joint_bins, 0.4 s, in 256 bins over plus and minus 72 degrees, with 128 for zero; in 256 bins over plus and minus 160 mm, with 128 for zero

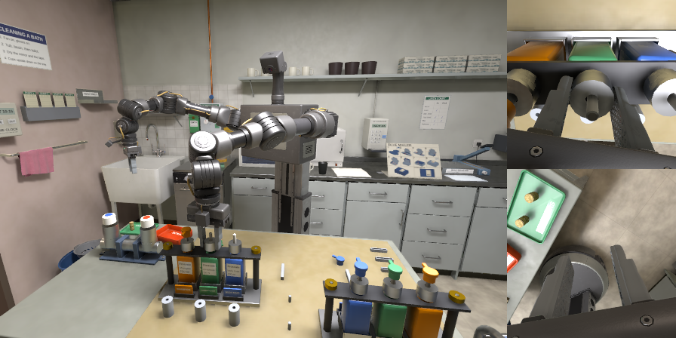R joints 113 44 -124 74 -78 21 131, 578 -469 253, 0 1 -100, -25 -97 -1, 38. L joints 93 -3 -137 24 -71 45 144, 694 205 168, -3 -2 -100, -35 94 -1, 37. Torso joints 833. Base. Camera 1114 702 553, -75 -61 -25, -63 78 0

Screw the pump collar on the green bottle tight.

128 128 128 128 128 128 128 87 133 132 123 146 142 128 84 67 128 128 128 128
